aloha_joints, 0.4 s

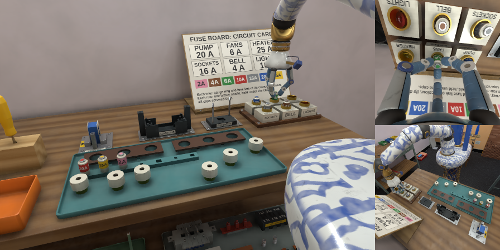R joints 2 65 -26 54 26 67 -91, 665 -133 79, -1 1 -100, 39 92 1, 17, tips 0 -17 146, 16 8 146, -13 8 146. Torso joints 579. Base. Camera -110 384 371, 88 -21 -43, -24 -97 -4
[0.027, 1.133, -0.447, 0.938, 0.451, 1.161, -1.590, 0.12, 0.000, -0.017, 0.146, 0.016, 0.008, 0.146, -0.013, 0.008, 0.146, 0.579, 0.000, 0.000, 0.000]

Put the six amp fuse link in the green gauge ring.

[0.029, 1.147, -0.441, 0.938, 0.452, 1.145, -1.590, 0.01, 0.001, -0.008, 0.143, 0.007, 0.000, 0.141, -0.010, 0.005, 0.144, 0.579, 0.000, 0.000, 0.000]
